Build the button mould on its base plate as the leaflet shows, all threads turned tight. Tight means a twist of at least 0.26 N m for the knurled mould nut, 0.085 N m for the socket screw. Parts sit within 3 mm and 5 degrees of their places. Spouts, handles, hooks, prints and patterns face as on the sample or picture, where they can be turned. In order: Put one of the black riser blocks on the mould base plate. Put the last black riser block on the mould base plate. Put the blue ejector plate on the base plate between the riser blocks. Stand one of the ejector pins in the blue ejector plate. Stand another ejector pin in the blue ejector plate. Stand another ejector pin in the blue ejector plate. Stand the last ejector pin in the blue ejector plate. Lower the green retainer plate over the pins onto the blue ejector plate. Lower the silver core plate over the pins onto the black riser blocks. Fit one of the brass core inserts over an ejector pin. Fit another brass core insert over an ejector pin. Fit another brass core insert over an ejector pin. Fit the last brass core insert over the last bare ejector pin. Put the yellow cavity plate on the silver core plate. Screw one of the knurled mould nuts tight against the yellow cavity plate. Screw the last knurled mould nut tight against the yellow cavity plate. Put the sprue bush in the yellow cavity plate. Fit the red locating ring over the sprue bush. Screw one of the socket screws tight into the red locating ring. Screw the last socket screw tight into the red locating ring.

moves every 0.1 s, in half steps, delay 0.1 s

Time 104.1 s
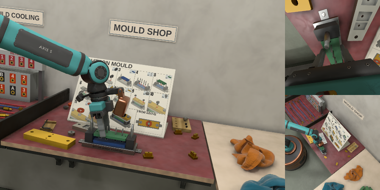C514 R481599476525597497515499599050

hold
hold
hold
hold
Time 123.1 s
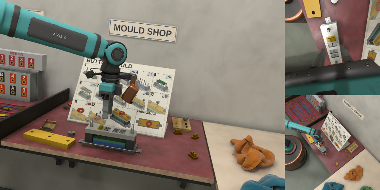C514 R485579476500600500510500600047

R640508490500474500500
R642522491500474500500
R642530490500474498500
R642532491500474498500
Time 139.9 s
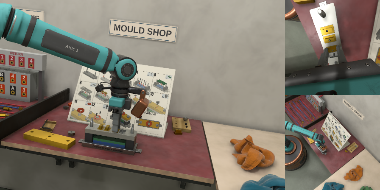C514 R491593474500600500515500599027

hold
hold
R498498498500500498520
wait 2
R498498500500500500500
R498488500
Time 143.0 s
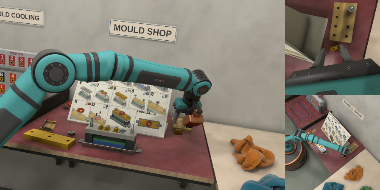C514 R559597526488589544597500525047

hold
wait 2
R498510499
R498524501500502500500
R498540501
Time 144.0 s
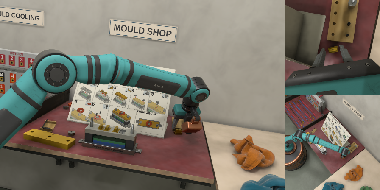C514 R559605527488589545597500524047

R498506500
hold
hold
hold
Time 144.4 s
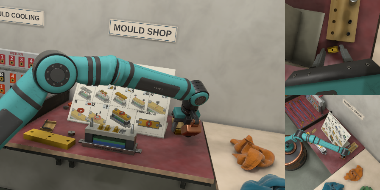C514 R559607527488589545597500524047

hold
R498496500500500498460
R498496500500500498460
R496496499500500500460
R496496499500500500473
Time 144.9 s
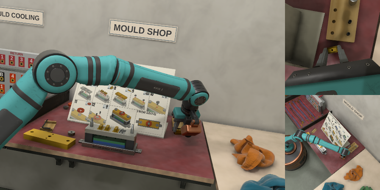C514 R559607527489589545597500524027

hold
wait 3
R497474495500496500500
R493450488500490500500
R486416467500474500500
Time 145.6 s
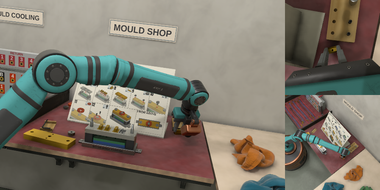C514 R559606527488589545597500525027

R475392448500456500500
R462378424500438500500
R449378411500428500500
R431392402500424500500
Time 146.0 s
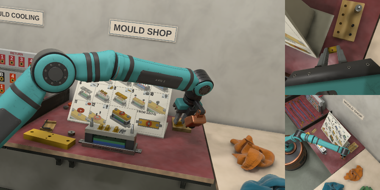C514 R556593521481589542591500542027

R409408398500426500500
R389430397500430500500
R377450398499436501500
R367466402499442501500
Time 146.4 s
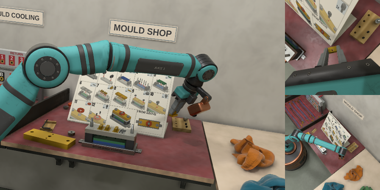C514 R545579506467589532568499573027

R362480405498448501500
R358488408500452500500
R357494409500454500500
R358502412500456500500
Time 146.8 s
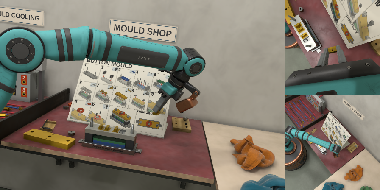C514 R522575489459589520542499591027

R364512415498456501500
R380530426498462501500
R405544441498470501500
R437550462
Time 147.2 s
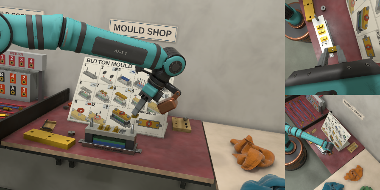C514 R504577478456589511523500597027

R465544478500490500500
R484528491
hold
hold
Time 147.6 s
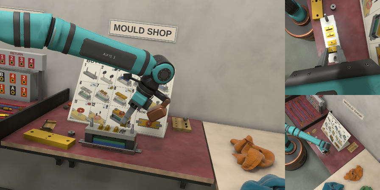C514 R497584473454589507515500599027

hold
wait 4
R496502501
R496508501
R494514501
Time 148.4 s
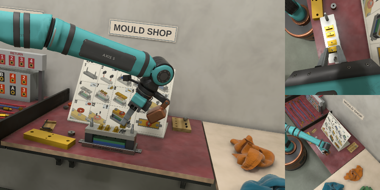C514 R497585473455589507515500599027

R496516501
R496522501
R498528498
R498528498
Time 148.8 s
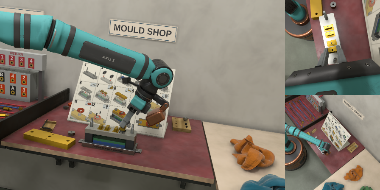C514 R496588474455589507515500599027

R498522498500502500500
hold
hold
hold
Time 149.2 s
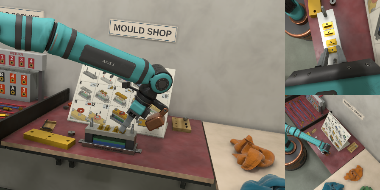C514 R496592474454589507516500599027

R498498500
hold
hold
R498498500500500500510
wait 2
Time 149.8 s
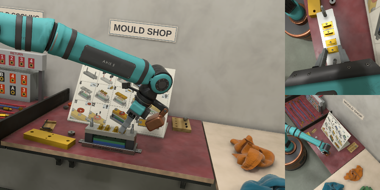C514 R496592474454589507516500599037

hold
R496486499
R495468497
R476454490499500494500
R444450479498502488500
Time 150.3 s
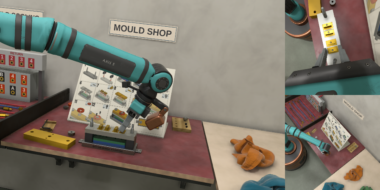C514 R496590474454589507516500599037

R407458466497504480500
R381472457496506476500
R371488457496508474500
R365500463495508472500
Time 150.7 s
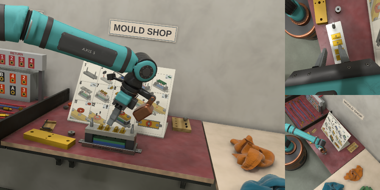C514 R481584468465593507519500598037

R363510473495508472500
R361516487494508471500
R361522501494508471500
R364528516494508473500
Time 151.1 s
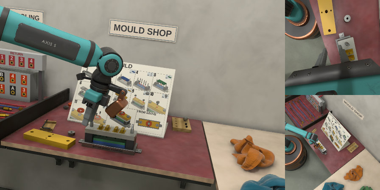C514 R463586465477597505522500597037

R367532527494506475500
R371538536494506475500
R381540537494506477500
R397542533495506481500
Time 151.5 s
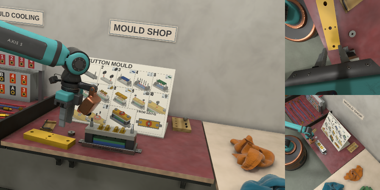C514 R443591469491600502526500597037

R422538525496504486500
R447534517
R469526509500502494500
hold
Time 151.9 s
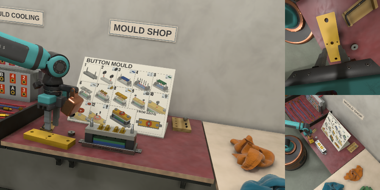C514 R430598474500600500528500596037

hold
R498500499500500500500
hold
hold
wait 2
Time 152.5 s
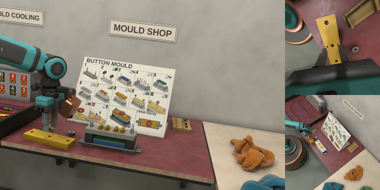C514 R430599474500600500528500596037

R500498500500500500540
R500498500500500500540
R498498499500500500535
R498498499
hold
